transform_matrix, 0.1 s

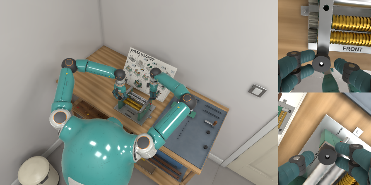R 507 -166 147, 1 0 -100, -93 -36 -1, 29, tips 0 -24 146, 12 22 146, -12 23 147. L 413 40 147, 0 0 -100, -27 -96 0, 27, tips 0 22 145, 12 -21 146, -12 -22 146. Base. Camera -371 -264 1249, 62 13 -78, 29 -96 6
right matrix: 0.356 -0.935 0.010 0.507 -0.935 -0.356 0.000 -0.166 0.004 -0.009 -1.000 0.147; gripper: 0.029; thumb: 0.000 -0.024 0.146; index: 0.012 0.022 0.146; middle: -0.012 0.023 0.147
left matrix: 0.962 -0.273 0.000 0.413 -0.273 -0.962 -0.004 0.040 0.001 0.004 -1.000 0.147; gripper: 0.027; thumb: 0.000 0.022 0.145; index: 0.012 -0.021 0.146; middle: -0.012 -0.022 0.146
base: 0.000 0.000 0.000

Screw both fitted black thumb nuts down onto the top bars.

right matrix: 0.756 -0.655 0.007 0.506 -0.655 -0.756 0.006 -0.165 0.002 -0.009 -1.000 0.147; thumb: 0.000 -0.024 0.145; index: 0.012 0.022 0.147; middle: -0.012 0.022 0.147
left matrix: 0.976 0.219 0.002 0.415 0.219 -0.976 -0.003 0.040 0.001 0.004 -1.000 0.147; index: 0.012 -0.022 0.146
